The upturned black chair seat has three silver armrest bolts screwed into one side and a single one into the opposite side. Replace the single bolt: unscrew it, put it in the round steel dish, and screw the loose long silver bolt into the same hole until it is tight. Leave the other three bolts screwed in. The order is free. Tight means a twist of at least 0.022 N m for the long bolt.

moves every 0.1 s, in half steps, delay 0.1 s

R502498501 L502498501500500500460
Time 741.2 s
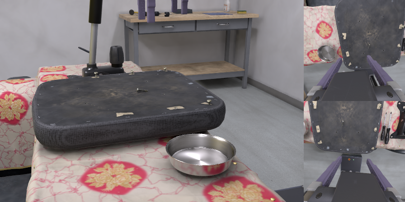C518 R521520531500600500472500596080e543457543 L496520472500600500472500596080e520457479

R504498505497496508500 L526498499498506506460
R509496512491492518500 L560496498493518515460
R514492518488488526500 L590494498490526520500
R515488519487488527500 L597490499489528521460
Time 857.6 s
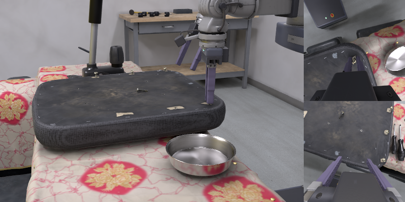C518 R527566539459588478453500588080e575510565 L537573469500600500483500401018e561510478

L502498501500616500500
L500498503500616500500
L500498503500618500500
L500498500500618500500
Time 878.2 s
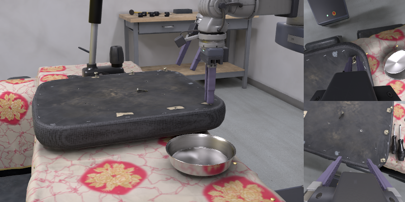C518 R527566539459588478453500588080e575510565 L537573469500600500516500401012e561510478

hold
L500498500500500500500
hold
hold
hold
L500498500500500500500
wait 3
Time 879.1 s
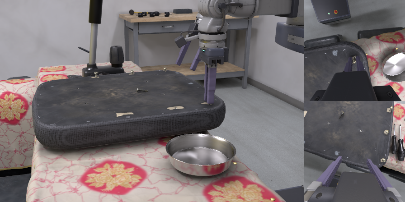C518 R527566539459588478453500588080e575510565 L537573469500600500517500402012e561510478

L500498500500502500510
L500498500500504500506
L502498501500514500500
L502498501500550500500
L502498501500590500500
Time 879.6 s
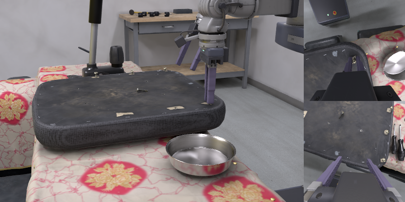C518 R527566539459588478453500588080e575510565 L538573469500600500502500400018e561510478

L500498500500612500500
L500498500500616500500
L500498500500616500500
L500498503500616500500
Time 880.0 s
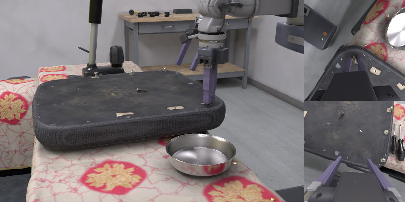C518 R527566539459588478453500588080e575510565 L538573469500600500429500430018e561510478

L500498503500616500500
L500498500500616500500
L500498500500616500500
L500498500500616500500
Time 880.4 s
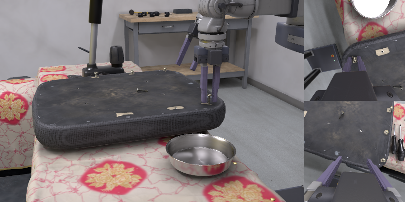C518 R527566539459588478453500588080e575510565 L537573469500600500400500506018e561510478

L502498501500616500500
L500498500500616500500
L500498500500616500500
L500498500500616500500
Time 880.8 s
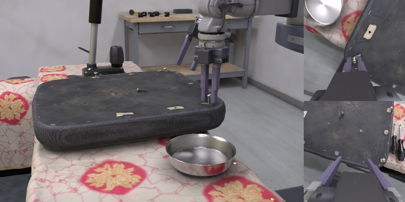C518 R527566539459588478453500588080e575510565 L537573469500600500437500578018e561510478

L502498501500616500500
L502498501500618500500
L500498500500618500500
L500498500500616500500
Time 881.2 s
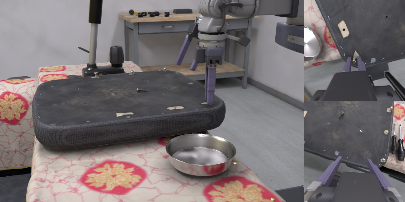C518 R527566539459588478453500588080e575510565 L538573469500600500516500599018e561510478

L500498500500616500500
L502498501500616500500
L502498501499616502500
L500498500499618502500
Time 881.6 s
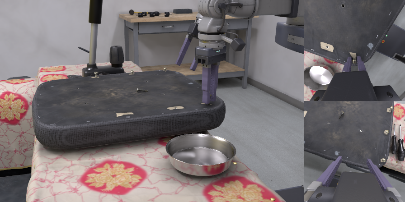C518 R527566539459588478453500588080e575510565 L538573469500600500583500556018e561510478

L500498500500618500500
L500498500500616500500
L502498501500614500500
L502498501500616500500
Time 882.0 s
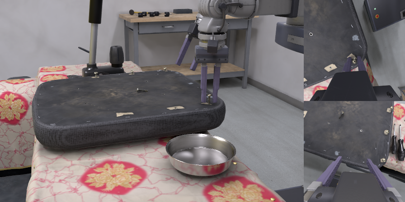C518 R527566539459588478453500588080e575510565 L538573469500600500597500475018e561510478

L500498500500616500500
L500498500499608502500
L500498500499570502500
L500498503500528500500
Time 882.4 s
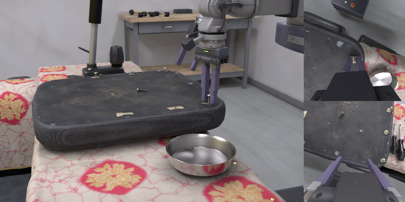C518 R527566539459588478453500588080e575510565 L538573469500600500558500418018e561510478

hold
L500498500
L500498500500498500492
hold
L502498501500488500500
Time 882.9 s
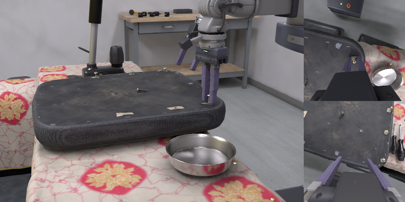C518 R527566539459588478453500588080e575510565 L537573469500600500556500417018e561510478

L500498500500450500500
L500498500500410500500
L500498500500390500500
L500498500500384500500
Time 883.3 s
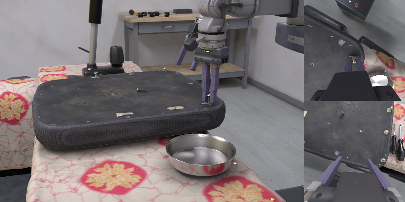C518 R527566539459588478453500588080e575510565 L538573469500600500585500448013e561510478

L500498500500384500497
L500498500500386500497
L500498500500384500497
L500498500500384500497
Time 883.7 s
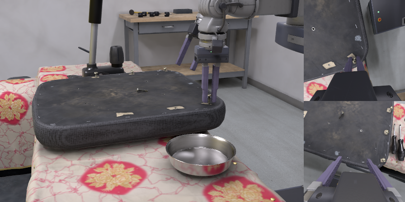C518 R527565539459588478453500588080e575510565 L538573469500600500596500528012e561510478

L502498501500384500497
L502498501500386500497
L502498501500386500497
L502498501501386498497
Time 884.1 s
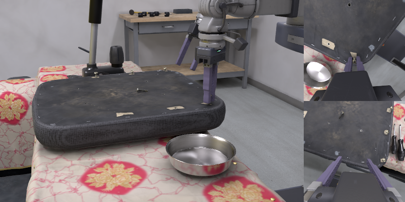C518 R527565539459588478453500588080e575510565 L537573469499600500544501590012e561510479

L502498501501386498500
L502498501500384500500
L502498501500384500500
L502498501500384500500
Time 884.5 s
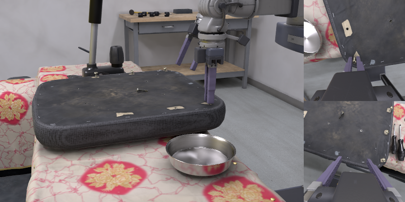C518 R527566539459588478453500588080e575510565 L538573469500600499464500593012e561510479

L500498500500384500500
L500498500500386500500
L500498500502386501500
L500498500502386501500
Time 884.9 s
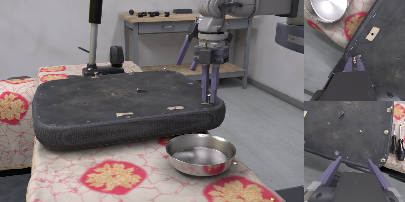C518 R527566539459588478453500588080e575510565 L538573469500600500407500537012e561510478

L502498501500384500500
L502498501500384500500
L500498503500386500500
L500498500500386500500
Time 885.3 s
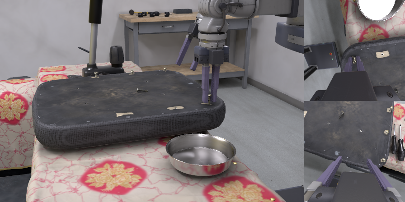C518 R527566539459588478453500588080e575510565 L538573469500600500410500456012e561510479

L500498500500386500500
L500498500500390500500
L500498500500430500500
L500498500500472500500
